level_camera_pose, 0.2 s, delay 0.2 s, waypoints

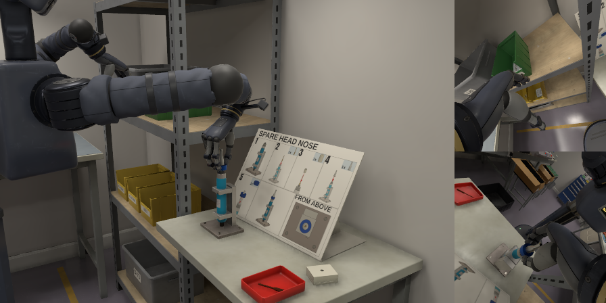R -20 327 1149, 0 100 0, -66 0 -75, 26, tips 15 25 124, 25 66 126, 6 67 126, -10 43 56, -22 41 51. L -362 144 1372, 0 100 0, -71 0 -71, 96, tips 15 12 123, 21 -106 124, 4 -106 125, -13 -107 122, -28 -104 102. Base. Camera 532, 0 25 97, 100 1 0
R495582537500600500434500425026t500500500i500500500m500500500r500500500l500500500 L410536593500600500429500429096t500500500i500500500m500500500r500500500l500500500 B500500500

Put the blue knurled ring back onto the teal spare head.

R495582537500600500400500493012t501511497i499495499m500495499l501499500
